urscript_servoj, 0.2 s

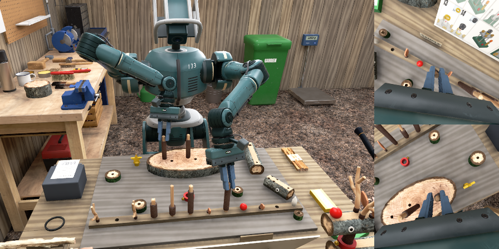R joints 127 21 -118 131 -93 71 -58, 367 -82 997, 40 -11 -91, -28 -96 -1, 18. L joints 106 10 -120 59 -83 63 -116, 664 102 985, 40 10 -91, 25 -97 1, 11. Torso joints 385. Base. Camera 1350 -120 1556, -88 12 -46, 13 99 1
servoj([2.2173, 0.3597, -2.0519, 2.2830, -1.6298, 1.2359, -1.0046]) # right
rq_move(213) # right
servoj([1.8542, 0.1660, -2.1026, 1.0264, -1.4535, 1.1064, -2.0265]) # left
rq_move(230) # left
set_torso([0.385])
set_base([0.000, 0.000, 0.0000])

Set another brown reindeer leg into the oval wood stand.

servoj([2.2152, 0.3612, -2.0538, 2.2821, -1.6298, 1.2339, -1.0065]) # right
rq_move(196) # right
servoj([1.8545, 0.1656, -2.1022, 1.0254, -1.4530, 1.1071, -2.0273]) # left
rq_move(255) # left
